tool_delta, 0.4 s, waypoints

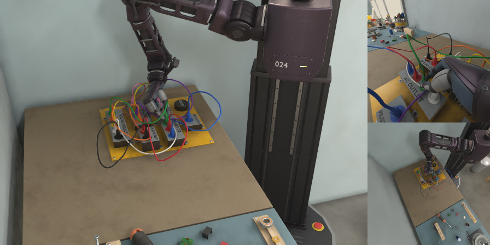R -68 775 1230, 47 76 -44, -71 2 -71, 0, tips 16 30 105, 14 48 106, 5 37 53, -9 36 47, -18 35 43. Base. Camera 829, -1 55 84, 100 1 0

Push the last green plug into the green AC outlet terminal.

R498496501479500526499t499524489i503475488m500500500r500500500l500500500 B500500500
